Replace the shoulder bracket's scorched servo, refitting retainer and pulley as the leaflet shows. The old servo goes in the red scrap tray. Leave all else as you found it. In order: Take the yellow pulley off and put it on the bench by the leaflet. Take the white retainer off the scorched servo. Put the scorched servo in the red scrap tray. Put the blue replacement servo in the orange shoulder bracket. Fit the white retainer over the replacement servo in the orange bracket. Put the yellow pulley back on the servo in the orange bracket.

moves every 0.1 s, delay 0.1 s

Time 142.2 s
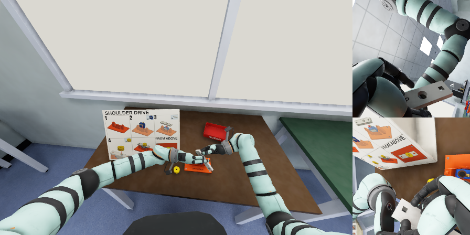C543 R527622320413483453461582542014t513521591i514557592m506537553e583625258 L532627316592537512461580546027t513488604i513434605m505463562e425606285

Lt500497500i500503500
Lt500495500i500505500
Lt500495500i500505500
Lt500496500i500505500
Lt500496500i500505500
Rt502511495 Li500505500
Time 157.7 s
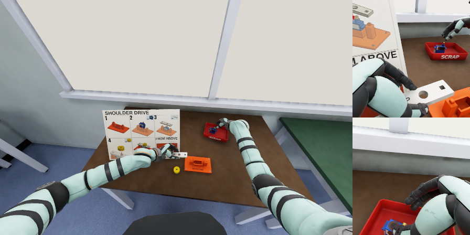C543 R572649390450582530552500586035t513516604i518563605m504564605e580614282 L503647335574567491488500401013t514479604i514444606m506462553e407607275

R518497490491501485500
R518497490491501485500
R517498490490500485500
R517498491490500485500
R517497491491500484500
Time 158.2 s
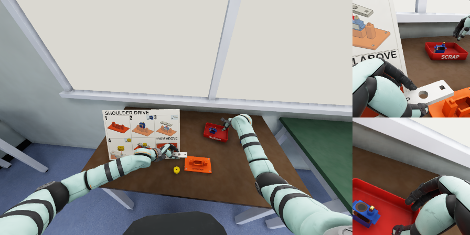C543 R583648384475596514552501585035t513515604i518563605m503564605e582612283 L502647335574567491488500401013t514479604i514444606m506462553e407607275

R517497491491500484500
R517498491491501485500
R516498491490501485500
R516498491490500485500
R517499491491500485500
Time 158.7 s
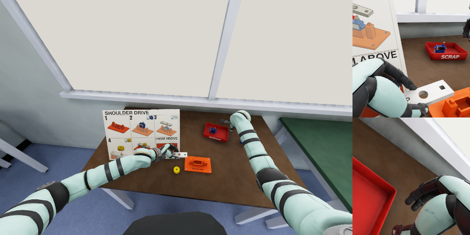C543 R594648379504600497553501584035t513515604i518563605m503564605e583610286 L502647335574567491488500401013t514479604i514444606m506462553e407607275

R517498491491501485500
R517498490491501484500
R517499490491500484500
R516500491491500486500
R515499491492501487500
